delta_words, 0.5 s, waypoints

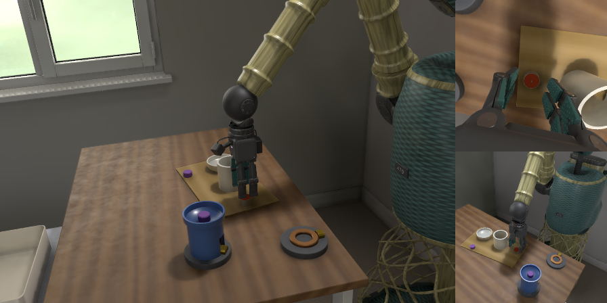R 8 547 995, -1 100 0, -22 -1 98, 57. Camera 1451, -3 41 91, 100 7 0

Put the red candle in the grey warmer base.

R down 29 away 1 tipaway 0
